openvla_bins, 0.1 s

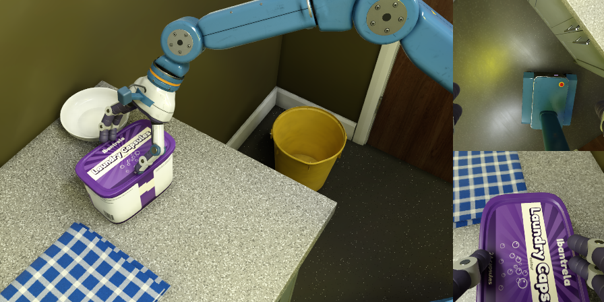R -185 -2 1006, -50 79 37, -69 -62 38, 75, tips 0 -46 145, 12 46 147, -12 47 146. L 148 284 533, -2 63 78, -20 -77 61, 126, tips 0 75 145, 12 -74 147, -12 -74 147. Camera 1833, 2 -63 -78

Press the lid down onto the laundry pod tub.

127 122 120 128 128 128 156 128 128 128 128 128 128 128 127 129 128 128 128 128 128 128 255 128 128 128 128 128 128 128 128 128
